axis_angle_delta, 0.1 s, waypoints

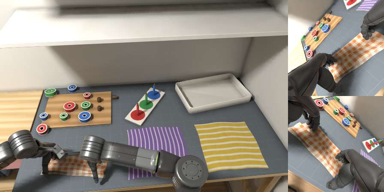R 548 -57 26, -23 -1 -97, 97 4 -23, 81, tips 15 -1 125, 21 95 125, 4 95 125, -12 94 122, -27 93 108. L 582 120 26, -22 5 -97, -95 20 23, 81, tips 15 0 125, 21 -97 124, 4 -94 125, -13 -95 121, -27 -94 107. Base. Camera 39 -187 855, 74 -8 -67, -10 -100 1

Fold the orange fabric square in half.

right position: 0.2 -0.1 -0.3; rotation: -0.12 0.96 -0.24 0.5; gripper: 8.4; thumb: 0.0 0.0 0.0; index: 0.0 0.2 -0.1; middle: 0.0 0.5 0.1; ring: 0.0 0.1 0.0; little: -0.1 0.3 -0.1
left position: 0.3 0.1 -0.3; rotation: 0.56 0.77 0.31 0.6; gripper: 8.3; thumb: 0.0 0.0 0.0; index: 0.0 0.1 0.0; middle: 0.0 -0.4 0.1; ring: 0.0 0.0 0.0; little: 0.0 -0.2 0.0
base: 0.0 0.0 0.0
